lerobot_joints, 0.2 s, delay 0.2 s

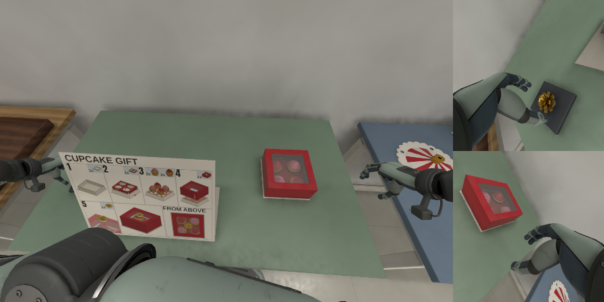R joints 114 88 79 121 64 -4 -83, 425 -333 189, 0 0 -100, 87 49 0, 50, tips 12 8 104, 20 71 105, 5 71 105, -8 34 55. L joints 127 116 67 76 67 -6 -130, 287 640 73, 0 0 -100, -100 1 0, 63, tips 13 -2 105, 20 -78 106, 5 -78 105, -8 -34 56. Torso joints 785. Base. Head 14 55. Camera 122 18 658, 56 14 -82, 24 -97 0
{"right_j1.pos": 113.8, "right_j2.pos": 87.8, "right_j3.pos": 79.1, "right_j4.pos": 121.4, "right_j5.pos": 63.5, "right_j6.pos": -3.7, "right_j7.pos": -83.0, "right_grip.pos": 62, "right_thumb_x.pos": 12.4, "right_thumb_y.pos": 7.9, "right_thumb_z.pos": 104.3, "right_index_x.pos": 20.5, "right_index_y.pos": 70.7, "right_index_z.pos": 104.9, "right_middle_x.pos": 5.4, "right_middle_y.pos": 70.8, "right_middle_z.pos": 105.4, "right_ring_x.pos": -8.4, "right_ring_y.pos": 33.8, "right_ring_z.pos": 55.2, "left_j1.pos": 126.5, "left_j2.pos": 116.1, "left_j3.pos": 66.5, "left_j4.pos": 75.8, "left_j5.pos": 66.9, "left_j6.pos": -6.4, "left_j7.pos": -129.8, "left_grip.pos": 79, "left_thumb_x.pos": 12.7, "left_thumb_y.pos": -1.6, "left_thumb_z.pos": 104.8, "left_index_x.pos": 19.7, "left_index_y.pos": -77.7, "left_index_z.pos": 105.9, "left_middle_x.pos": 5.3, "left_middle_y.pos": -77.6, "left_middle_z.pos": 105.3, "left_ring_x.pos": -8.3, "left_ring_y.pos": -33.8, "left_ring_z.pos": 55.9, "t1.pos": 785.4, "forward.pos": 0.0, "left.pos": 0.0, "turn_left.pos": 0.0, "pan.pos": 14.0, "tilt.pos": 54.9}

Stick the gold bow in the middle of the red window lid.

{"right_j1.pos": 113.8, "right_j2.pos": 87.9, "right_j3.pos": 79.1, "right_j4.pos": 121.4, "right_j5.pos": 63.5, "right_j6.pos": -3.7, "right_j7.pos": -83.0, "right_grip.pos": 63, "right_thumb_x.pos": 12.5, "right_thumb_y.pos": 8.4, "right_thumb_z.pos": 104.4, "right_index_x.pos": 20.4, "right_index_y.pos": 70.6, "right_index_z.pos": 104.9, "right_middle_x.pos": 5.4, "right_middle_y.pos": 71.2, "right_middle_z.pos": 105.4, "right_ring_x.pos": -8.4, "right_ring_y.pos": 33.8, "right_ring_z.pos": 55.1, "left_j1.pos": 128.9, "left_j2.pos": 116.9, "left_j3.pos": 56.8, "left_j4.pos": 74.1, "left_j5.pos": 59.3, "left_j6.pos": -7.9, "left_j7.pos": -131.1, "left_grip.pos": 67, "left_thumb_x.pos": 12.7, "left_thumb_y.pos": -7.2, "left_thumb_z.pos": 104.7, "left_index_x.pos": 19.6, "left_index_y.pos": -75.3, "left_index_z.pos": 105.9, "left_middle_x.pos": 5.2, "left_middle_y.pos": -73.5, "left_middle_z.pos": 105.3, "left_ring_x.pos": -8.3, "left_ring_y.pos": -33.8, "left_ring_z.pos": 56.2, "t1.pos": 785.5, "forward.pos": 0.1, "left.pos": 0.0, "turn_left.pos": 0.0, "pan.pos": 13.9, "tilt.pos": 54.7}
